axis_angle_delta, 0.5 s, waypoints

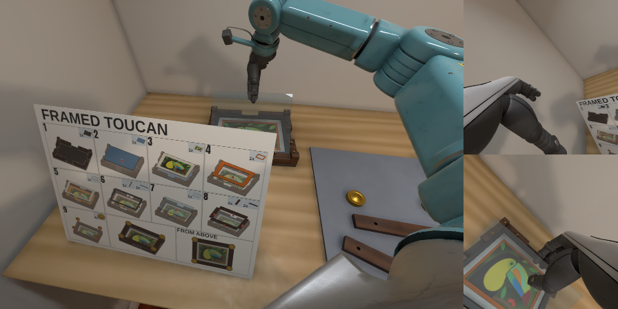R 593 -327 145, -29 18 -94, 79 -51 -34, 23, tips 15 28 124, 24 65 126, 6 66 125. L 387 190 483, 31 0 -95, -95 0 -31, 96, tips 15 12 123, 21 -106 124, 4 -106 125. Base. Head -28 49. Camera 180 -36 458, 58 -31 -75, -47 -88 0

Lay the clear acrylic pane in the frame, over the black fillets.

right position: 2.5 -1.7 -7.6; rotation: 0.53 0.85 0.01 7.7; gripper: 3.4; thumb: 0.0 -0.4 0.0; index: 0.0 0.8 0.0; middle: 0.0 0.5 0.0
left position: 0.0 0.0 0.0
base: 0.0 0.0 0.0
